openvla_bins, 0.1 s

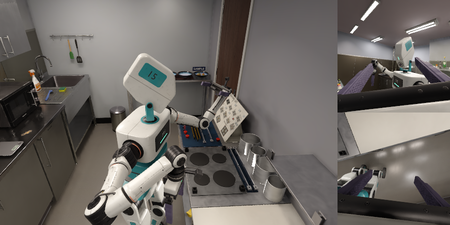R 27 381 846, 1 88 47, -35 45 -82, 128. L 272 -154 1311, -59 3 -81, -71 -50 50, 128. Base. Camera 1046, -1 -88 -47

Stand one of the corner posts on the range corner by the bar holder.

128 128 128 128 128 128 255 134 138 127 138 121 122 255 128 128 128
